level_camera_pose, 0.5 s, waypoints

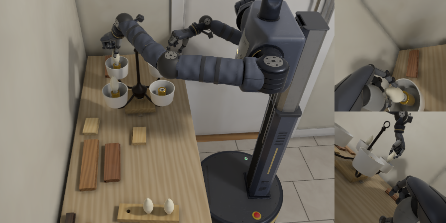R 32 932 1418, -48 85 -23, -77 -53 -36, 32, tips 15 14 124, 15 79 126, 6 44 74, -10 40 66, -21 39 60. L -231 828 1248, 0 100 0, 72 0 -69, 3, tips 0 -35 123, 29 -61 125, 6 -45 70, -10 -42 61, -22 -41 56. Base. Camera 1894, 0 69 72, 100 0 0
R508733604452585477423447464032t500500500i500500500m500500500r500500500l500500500 L442707562500600500572500431003t500500500i500500500m500500500r500500500l500500500 B500500500

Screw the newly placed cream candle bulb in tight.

L442707562500600500572500431014t504509500i497492500l501500499
